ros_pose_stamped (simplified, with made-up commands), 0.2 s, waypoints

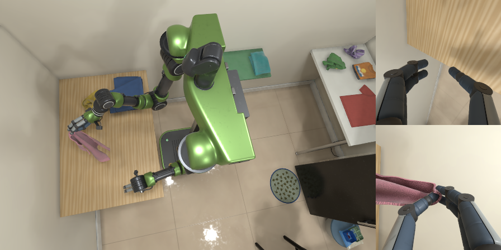R 620 -18 546, 88 46 -12, 11 6 99, 0, tips 0 -7 145, 12 3 146, -12 4 147. L 434 293 211, 61 8 -79, -78 -11 -62, 40, tips 0 29 146, 12 -28 147, -12 -28 147. Base. Camera 194 314 1524, -13 -27 -95, -98 18 9
right_pose: {position: {x: 0.6204, y: -0.0184, z: 0.5462}, orientation: {x: 0.389, y: 0.640, z: 0.566, w: 0.344}}
right_gripper: {position: 0.0000}
right_thumb: {thumb_x: 0.0000, thumb_y: -0.0072, thumb_z: 0.1452}
right_index: {index_x: 0.0115, index_y: 0.0029, index_z: 0.1464}
right_middle: {middle_x: -0.0115, middle_y: 0.0044, middle_z: 0.1472}
left_pose: {position: {x: 0.4335, y: 0.2931, z: 0.2109}, orientation: {x: -0.711, y: 0.622, z: -0.218, w: 0.244}}
left_gripper: {position: 0.0403}
left_thumb: {thumb_x: 0.0000, thumb_y: 0.0292, thumb_z: 0.1456}
left_index: {index_x: 0.0115, index_y: -0.0282, index_z: 0.1466}
left_middle: {middle_x: -0.0115, middle_y: -0.0281, middle_z: 0.1465}
base: {forward: 0.0000, left: 0.0000, turn_left: 0.000}

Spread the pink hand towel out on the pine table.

right_pose: {position: {x: 0.6207, y: -0.0206, z: 0.5462}, orientation: {x: 0.389, y: 0.639, z: 0.567, w: 0.344}}
right_gripper: {position: 0.0005}
right_thumb: {thumb_x: 0.0000, thumb_y: 0.0243, thumb_z: 0.1244}
right_index: {index_x: 0.0115, index_y: -0.0208, index_z: 0.1321}
right_middle: {middle_x: -0.0115, middle_y: -0.0223, middle_z: 0.1312}
left_pose: {position: {x: 0.4338, y: 0.2918, z: 0.2113}, orientation: {x: -0.711, y: 0.622, z: -0.217, w: 0.245}}
left_gripper: {position: 0.0404}
left_thumb: {thumb_x: 0.0000, thumb_y: 0.0296, thumb_z: 0.1455}
left_index: {index_x: 0.0115, index_y: -0.0283, index_z: 0.1466}
left_middle: {middle_x: -0.0115, middle_y: -0.0283, middle_z: 0.1465}
base: {forward: -0.0086, left: 0.0187, turn_left: 0.003}
